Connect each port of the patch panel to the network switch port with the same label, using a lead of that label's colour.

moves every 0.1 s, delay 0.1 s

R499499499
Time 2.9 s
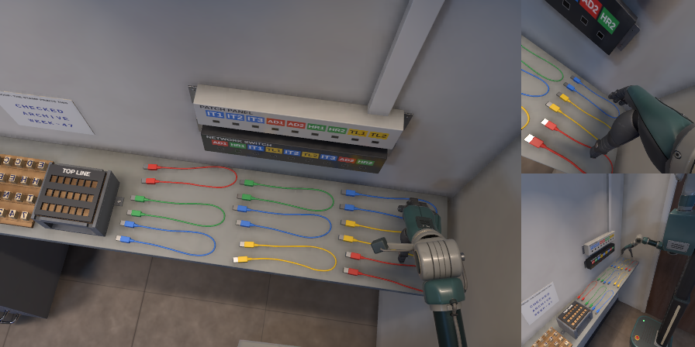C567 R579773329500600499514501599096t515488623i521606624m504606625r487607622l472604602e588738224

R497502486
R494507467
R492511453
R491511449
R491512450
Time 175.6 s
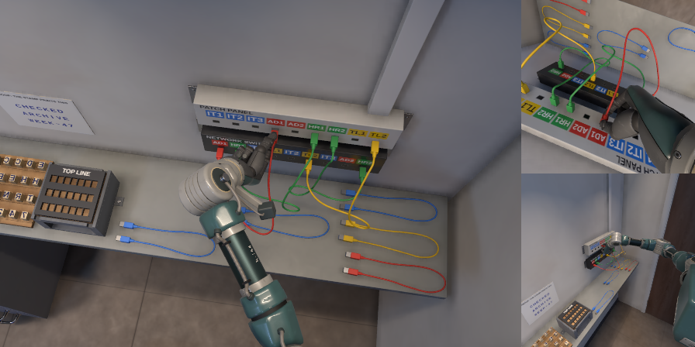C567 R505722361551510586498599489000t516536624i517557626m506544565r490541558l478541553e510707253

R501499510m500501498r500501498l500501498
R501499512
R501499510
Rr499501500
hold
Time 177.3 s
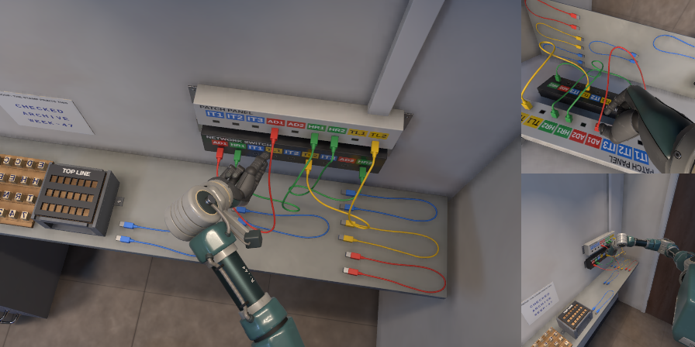C567 R500721344559512580488599494010t515529624i516565626m506543569r490541561l478540556e515706242

R488495455505515512500m500500502r500500502l500500502e508492478
R488498465505515512500m500500502r500500502
R488501475505515513500m500500502r500500502
R488503483505515513500m500500502r500500502l501500501
R488504486505514512500m500501502r500500502
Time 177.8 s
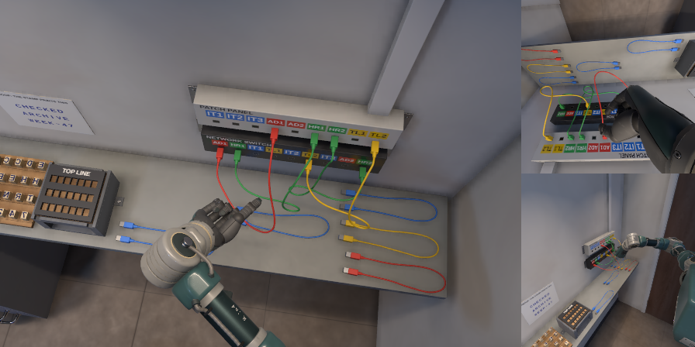C567 R495720324574520564466594510010t515529625i516565625m507542573r490541564l478540558e517704236

R487505489505514512500l500499501
R487505490505514512500r500499501l500499501
R487506492505514512500
R488506494505514512500
R488506494505514512500
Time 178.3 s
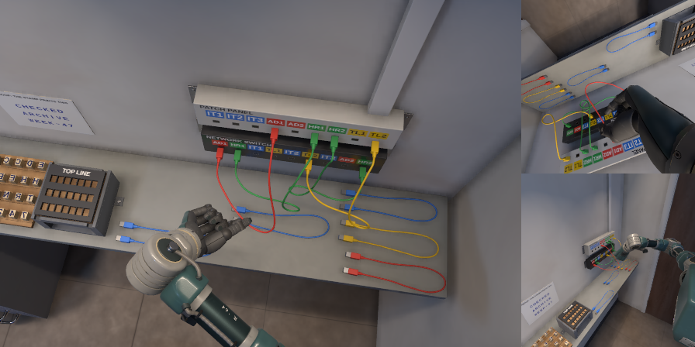C567 R489724318583533545451583529010t515529625i516565625m507543574r490540566l478539560e515706239

R488506495505514512500
R487506495505514512500
R487507496505515512500
R486508496505514512500
R486508497505514512500
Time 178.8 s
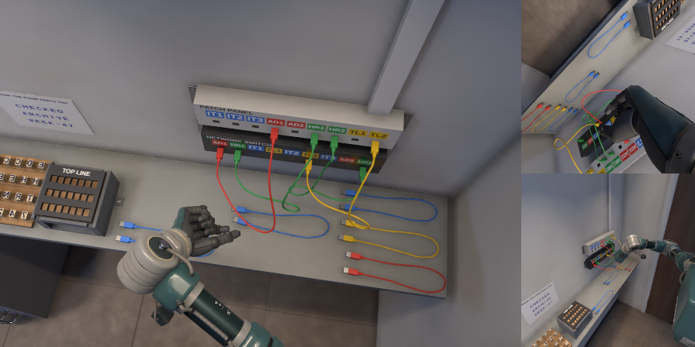C567 R483729316583548527445567550010t515529625i516565625m507543574r490540566l478539560e514710243

R486508497505514512500
R485508498505514512500
R484509499505514512500
R484510500505514512500
R483511500505514512500
